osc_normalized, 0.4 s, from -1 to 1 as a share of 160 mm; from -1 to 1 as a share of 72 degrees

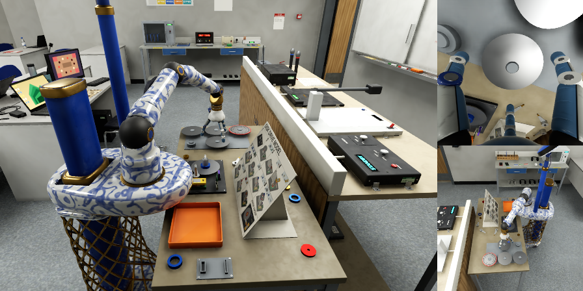R 246 565 877, 0 -1 -100, 100 7 0, 142, tips 0 -83 146, 71 41 147, -71 41 146. Base. Camera 450 -742 1512, -13 87 -47, 99 15 0

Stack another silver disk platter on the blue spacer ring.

[-0.006, 0.024, -0.010, 0.000, 0.000, 0.000, -1.00, 0.000, 0.000, 0.000, 0.000, 0.000, 0.000, 0.000, 0.000, 0.000, 0.000, 0.000, 0.000]
